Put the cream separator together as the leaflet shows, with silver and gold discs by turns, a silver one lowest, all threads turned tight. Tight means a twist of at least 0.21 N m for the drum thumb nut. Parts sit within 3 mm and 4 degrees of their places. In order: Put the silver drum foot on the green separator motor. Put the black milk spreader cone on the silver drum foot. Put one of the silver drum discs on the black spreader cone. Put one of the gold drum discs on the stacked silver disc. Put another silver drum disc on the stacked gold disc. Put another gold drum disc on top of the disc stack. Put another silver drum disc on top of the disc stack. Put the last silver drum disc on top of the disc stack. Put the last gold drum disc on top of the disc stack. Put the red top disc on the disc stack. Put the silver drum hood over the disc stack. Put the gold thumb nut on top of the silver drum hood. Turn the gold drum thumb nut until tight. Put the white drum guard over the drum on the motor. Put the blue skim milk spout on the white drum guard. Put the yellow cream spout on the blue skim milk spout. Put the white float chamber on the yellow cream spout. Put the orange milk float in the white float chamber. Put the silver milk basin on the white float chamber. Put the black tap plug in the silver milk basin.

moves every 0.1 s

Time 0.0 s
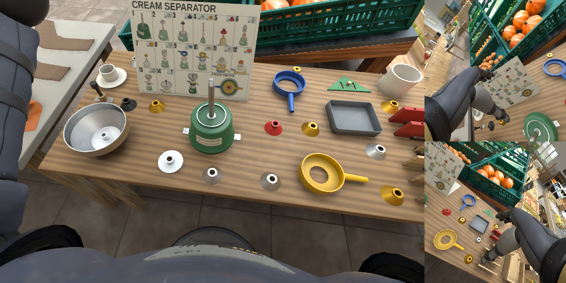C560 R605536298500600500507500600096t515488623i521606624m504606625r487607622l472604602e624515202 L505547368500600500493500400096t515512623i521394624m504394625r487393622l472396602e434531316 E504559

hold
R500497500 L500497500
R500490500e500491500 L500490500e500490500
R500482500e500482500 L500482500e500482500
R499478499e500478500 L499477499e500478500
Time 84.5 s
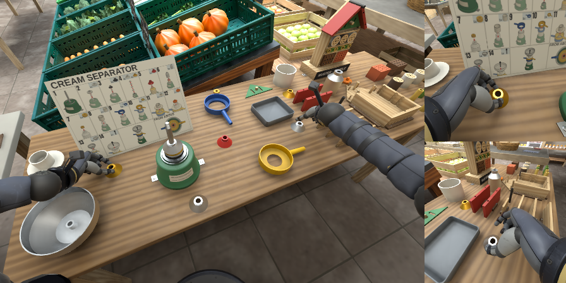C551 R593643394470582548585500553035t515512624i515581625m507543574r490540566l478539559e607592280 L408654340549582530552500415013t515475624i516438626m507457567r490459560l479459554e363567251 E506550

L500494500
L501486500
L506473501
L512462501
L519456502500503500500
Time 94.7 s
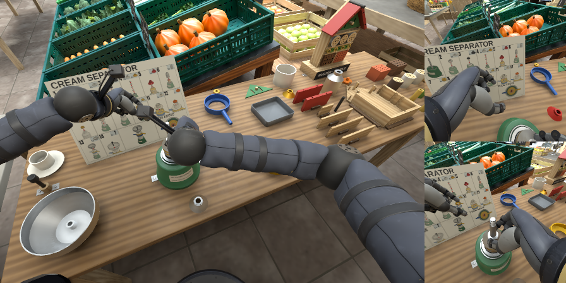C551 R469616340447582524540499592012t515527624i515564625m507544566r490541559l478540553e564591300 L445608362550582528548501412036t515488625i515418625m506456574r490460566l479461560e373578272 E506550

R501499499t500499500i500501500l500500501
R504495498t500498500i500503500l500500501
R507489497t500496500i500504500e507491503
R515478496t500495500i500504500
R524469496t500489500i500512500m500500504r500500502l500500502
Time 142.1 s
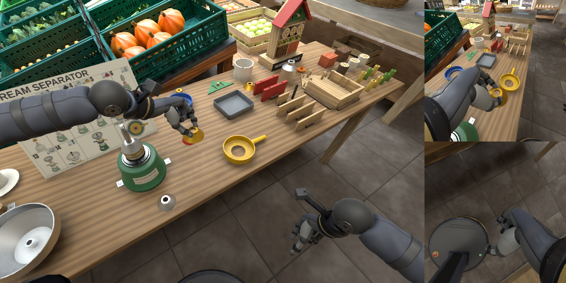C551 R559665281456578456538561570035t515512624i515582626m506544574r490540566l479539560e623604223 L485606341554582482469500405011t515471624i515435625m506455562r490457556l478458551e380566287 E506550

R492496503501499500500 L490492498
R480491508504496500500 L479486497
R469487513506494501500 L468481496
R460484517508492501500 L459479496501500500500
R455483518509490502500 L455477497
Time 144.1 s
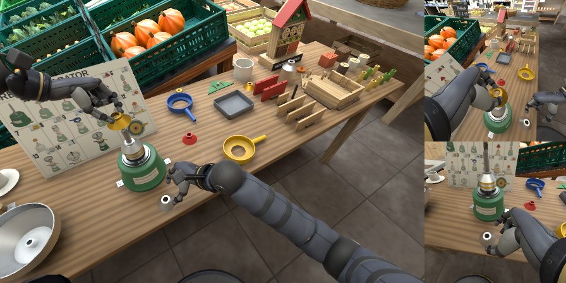C551 R468639310450583476460502592035t515512624i515582626m506544574r490540566l479539560e571628265 L437590338554582484469502405011t515471624i515435625m506455562r490457556l478458551e363557254 E506550

R474508503502496504500
R487511501501498502500
R496511500
hold
R501503500
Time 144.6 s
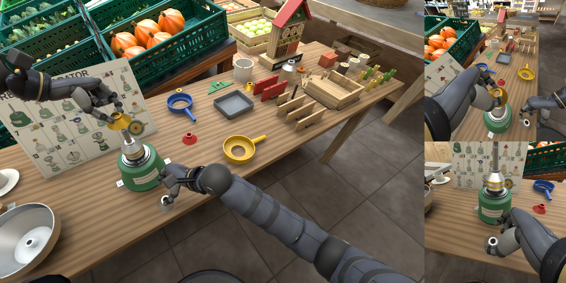C551 R463643311449582475457500590035t515512624i515582626m506544574r490540566l479539560e566628265 L437590338554582484469502405011t515471624i515435625m506455562r490457556l478458551e363557254 E506550

hold
hold
R501504500t500504500i500496500 L501503499
R502510500500500501500t500505500i500495500 L502508499499500500500
R502518500t500505500i500495500 L501517499
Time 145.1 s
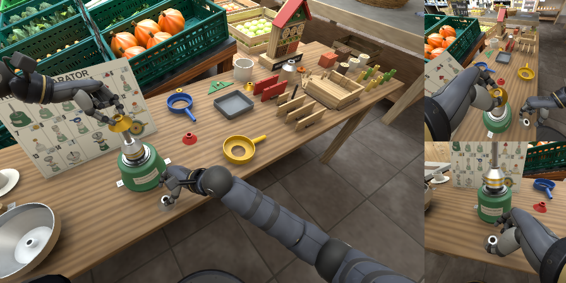C551 R463646311448582475457500590030t515516624i515578626m506544574r490540566l479539560e567629264 L438593338554582483469501405011t515471624i515435625m506455562r490457556l478458551e363557254 E506550

R501523500t500504500i500494500 L501525500
R500521500t500504500i500494500 L500531500
R500514499t500504500i500494500 L500533500
R500506500t500504500i500494500 L500531500
Rt500504500i500494500 L500527499
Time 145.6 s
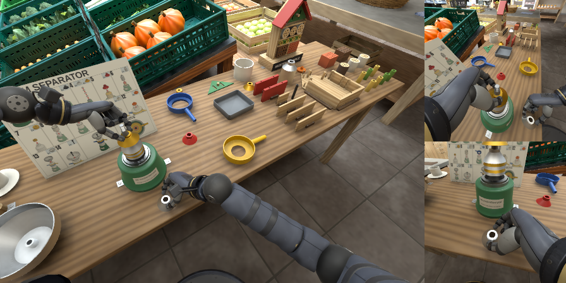C551 R463654311448582475457500590019t515522624i516569626m506544574r490540566l479539560e568630261 L438609338555582483469501405011t515471624i515435625m506455562r490457556l478458551e364559255 E506550

Rt500504500i500494500 L500520499
Rt500504500i500494500 L500512500
Rt500504500i500494500 L500505500
Rt499505500i500493500
Rt500503499i500495498
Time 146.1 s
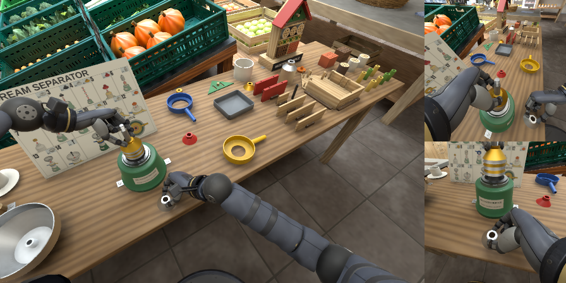C551 R463654311448582475457500590013t515525625i515563627m506544574r490540566l479539560e568630261 L438614338555582483469501405011t515471624i515435625m506455562r490457556l478458551e364560256 E506550

Rt500507498i501492497m500500498r500500498l500500498
Rt501512497i502489496m500500497r500500497
Rr500500497l501500497
Rt502513497i502489497m500500497r500500497
Rt501513497m500500497r500500497l501500498
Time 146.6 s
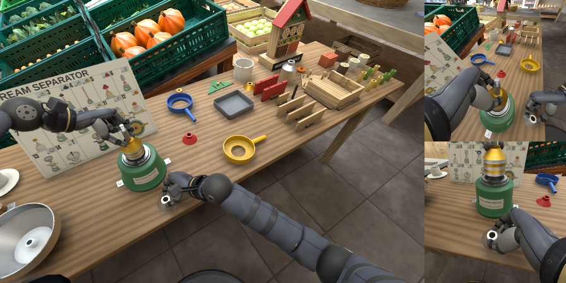C551 R463654311448582475457500590012t515526624i516562626m506544570r490540562l479539557e568630261 L438614338554582483469501405011t515471624i515435625m506455562r490457556l478458551e364560256 E506550

Ri501488496m500500497r500500497l500500498
Rt501512497m500500497r500500497l500500498
Lt501492498i501509498
Rm500500497r500501497l500501498 Lt500497499i500503499
R500498500 L499498500t500501500i500499500
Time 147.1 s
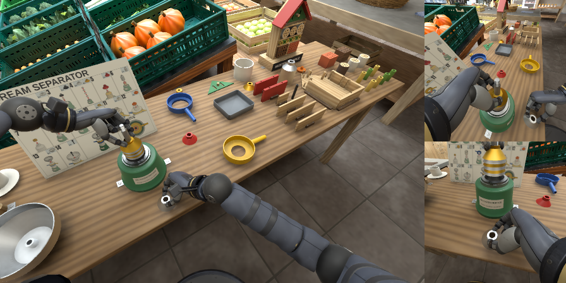C551 R463654311448582475457500590012t515526624i515562626m506544566r490541558l479540553e568630261 L438614338554582483469501405012t515472624i515434625m506455562r490457556l478458551e364560256 E506550

R500493500m500500497l500501498 L497495501t500502500i500498500
R501487500 L494490503t500503500i500497500
R502475500500499500500m500501498r499501499l500501498e503494511 L489480507500499500500t500504500i500496500
R503463502500498500500e503490518 L485471512500497500500t500512500i500488500m500501505r500502503l501502504
R505454504500497500500 L488466522500494500500t500513500i500488500m500501506r500501503l500501503
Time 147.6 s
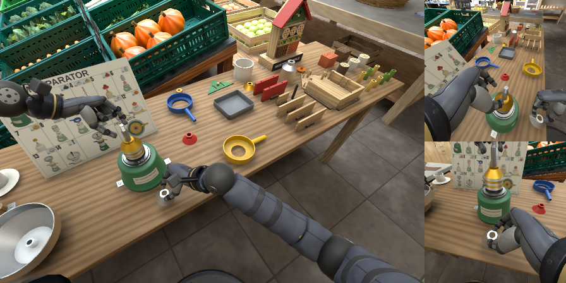C551 R464641312448582475456500590012t515526624i515562626m506545563r490542557l478542551e568628265 L432604342555582485472501404025t514480624i515425625m506456565r490458558l478459553e364559255 E506550

R509450506500496500500r500501499 L493466531500490500500m500500506r500502507l501502506
R513450510500496500500 L501470538500487500500m500500506r500500504l500501503e506498524
R515451513500496500500 L508474542500486500500m500500505r500500502l500500503e509498530
R516452517500495500500 L514478544500485500500t501501500m500501504r500500502l500500502e513498536
R515454520499495500500e509469533 L517482543500485500500
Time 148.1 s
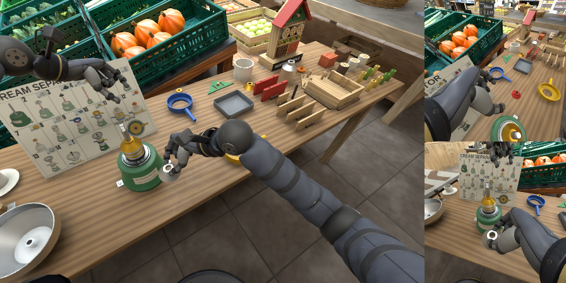C551 R471614318450582471449499586012t515526624i515562626m506545563r490542556l478542551e571618279 L435589364557582498496501400035t515488624i515419625m506457573r490459563l478460558e368558268 E506550

R508455525499496500500e507461536 L520484543500485500500m500500501r500500502
R499457527500496500500e496463533 L523486543500484500500r500500502l501500501
R484461526500496500500 L525487542500484500500
R471465523500497500500 L526487540500486500500r500501501l501500501
R461471520500498500500 L526488536501488500500r500501501
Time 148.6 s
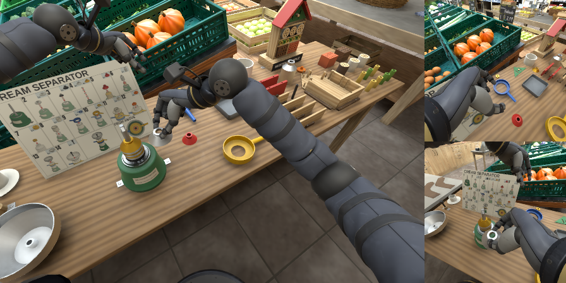C551 R464594331453582467443500582012t515526624i515562626m506545563r490542556l478542551e564599296 L448581387556582513523500403035t515488624i515419625m506456574r490459566l479461559e380556289 E506550

R456476517e468463522 L524489530501490500500
R453482515e474455521 L519492520500493501500
R454487514501500501500e475454517 L513495511500496501500
R461496510e478466510 L506498504
R472505507e484479505
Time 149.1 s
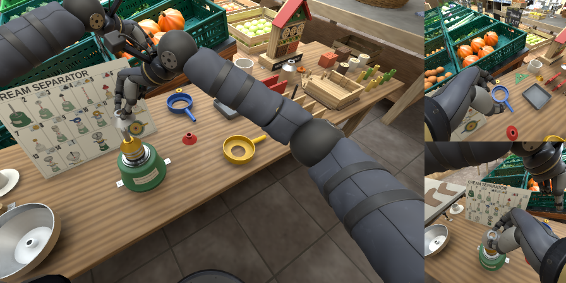C551 R441587338453582466442500581012t515526624i515562626m506545563r490542556l478542551e549578305 L455579396554582518531500405035t515488624i515419625m506456574r490460566l479461559e390554299 E506550

R485509504e493490502
R496508502e500496501
R501505500
hold
hold
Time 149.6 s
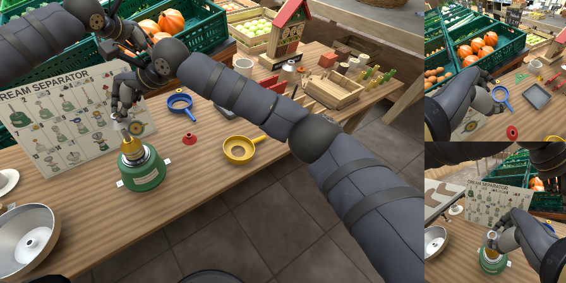C551 R439590339452581467442499582012t515526624i515562626m506545563r490542556l478542551e547576305 L455579395554582518531500405035t515488624i515419625m506456574r490460566l479461559e389554298 E506550

hold
hold
R500504500
R500509500501500500500e503498501
R500516499e506496502
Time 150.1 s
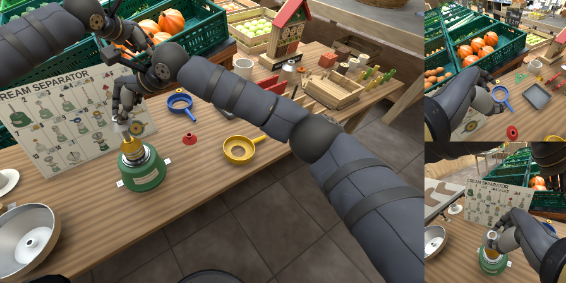C551 R439593339453582468442499582012t515526624i515562626m506545563r490542556l478542551e548576305 L455579395554582518531500405035t515488624i515419625m506456574r490460566l479461559e389554298 E506550

R500522500e506497502
R500529500e506499501
R500532500e506497501
R501530500e505497501
R501526500e502499501
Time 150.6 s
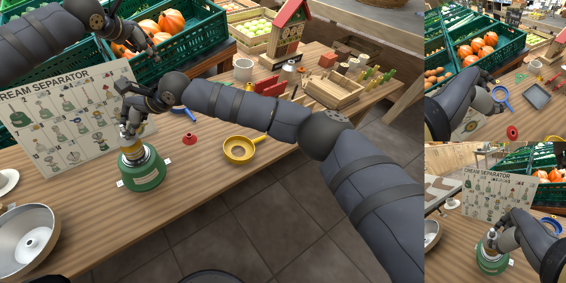C551 R439608339452582468442499582012t515526624i515562626m506545563r490542556l478542551e551574306 L455579395554582518531500405035t515488624i515419625m506456574r490460566l479461559e389554298 E506550

R500519500e500502500
R500512500
hold
hold
hold
R500500500t501507499i501494498
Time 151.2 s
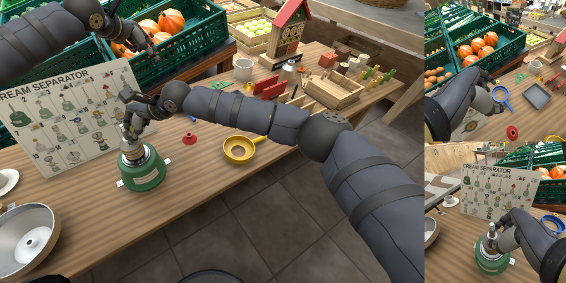C551 R439612339452582468442499582012t515526624i515562625m506545563r490542556l478542551e551575306 L455578395554582518531500405035t515488624i515419625m506456574r490460566l479461559e389554299 E506550

R501499501t500501500i500499500
R503495502t500499500i500501500
R506491503t500497500i500502500
R514490504t500496500i500503500
R524491504t500493500i500510500m500500502r500499502l500499501
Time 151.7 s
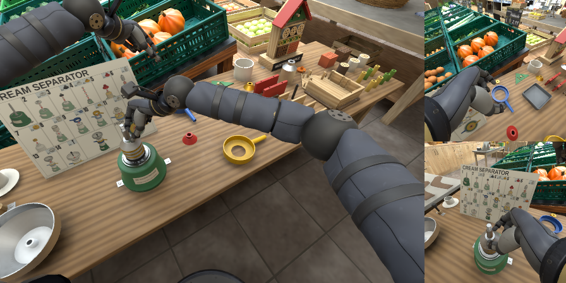C551 R442609340453582468442499582017t515523624i515564626m506545563r490542556l478542551e554574306 L455579395554582518531500405035t515488624i515419625m506456574r490460566l479461559e390554298 E506550

R537497501t500487500i500517500m500498504r500499504l500499503
R547503499t500491500m500499507l501498506e544502496
R551508498t500495500m500499507r500499506
R551509497m500500506r500499505l500500502
R551511495m500500504r500499505l500500502
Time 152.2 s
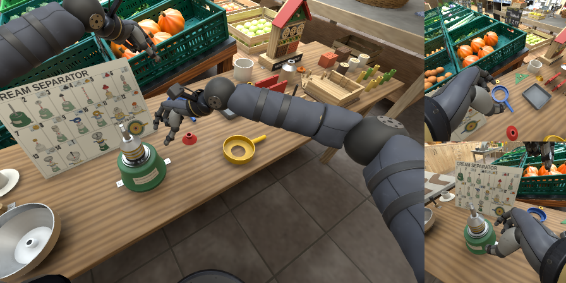C551 R466611340452582468443498582035t515512624i515581626m506544572r490540563l479540556e577576303 L455579395554582518531500405035t515488624i515419625m506456574r490460566l479461559e389554298 E506550

R550512495r500500502
R550513495r500500502e541503482
R550513495l500500502
R550512495
R549513495
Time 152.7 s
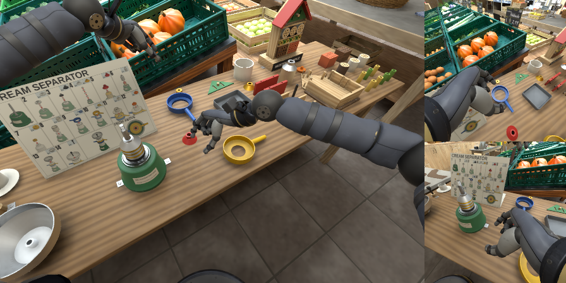C551 R493618338452582468443498582035t515512624i515581626m506544574r490540566l478539559e599579292 L455579395554582518531500405035t515488624i515419625m506456574r490460566l479461559e389554298 E506550

R549513495
R550513495l501500500
R550513495
R549513495e527498472
R545512495e522498475
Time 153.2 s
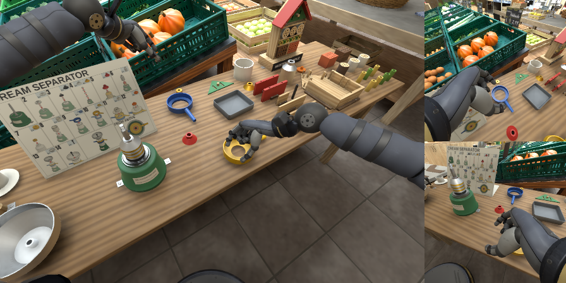C551 R520625335452582468442498582035t515512624i515581626m506544574r490540566l479539559e616581277 L455578395554582518531500405035t515488624i515419625m506456574r490460566l479461559e389554298 E506550

R539510496
R528508497
R517504498
R507501499
hold
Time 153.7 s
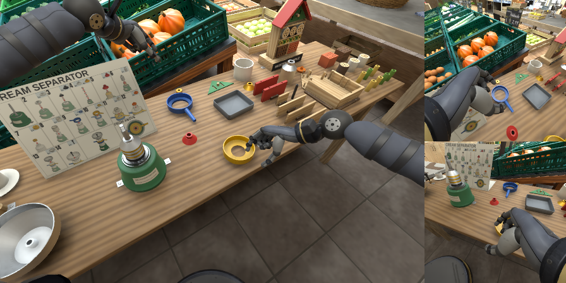C551 R533628334452582468442499582035t515512624i515581626m506544574r490540566l479539559e621582269 L455579395554582518531500405035t515488624i515419625m506456574r490460566l479461559e389554298 E506550

hold
B503500497
B513500488
B527499475
R502503503 L503502504 B540499461
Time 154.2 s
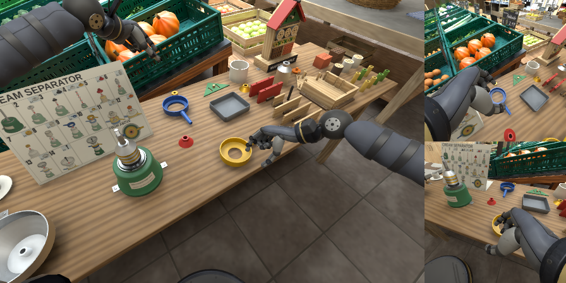C551 R533628334453582468442498582035t515512624i515581626m506544574r490540566l479539559e622582271 L455578396554582519531501405035t515488624i515419625m506456574r490460566l479461559e390554300 E506550

B551498452
R502502503 L504502504 B558497446
B561497442
B561497444
L500499499 B558497447
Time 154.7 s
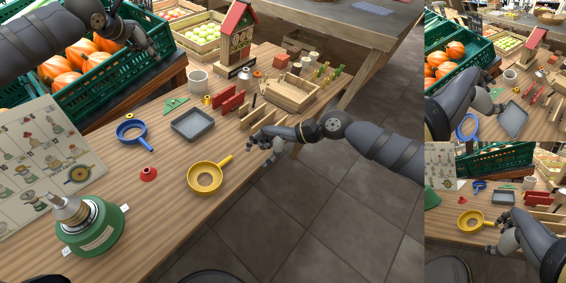C551 R533628333452582468442499582035t515512624i515581626m506544574r490540566l479539559e622582269 L456579395554582518531500405035t515488624i515419625m506456574r490460566l479461559e390554299 E506550

B551498453
B540498463
B527499474
L498497495 B514499487
R498497496 L496496494
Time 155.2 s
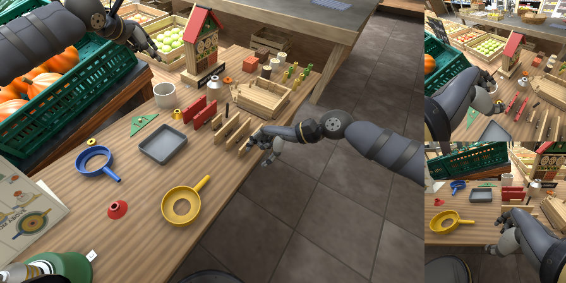C551 R533629333452582467442499582035t515512624i515581626m506544574r490540566l479539559e621581268 L455579395554582518531500405035t515488624i515419625m506456574r490460566l479461559e389554298 E506550

hold
hold
L501501501
hold
hold
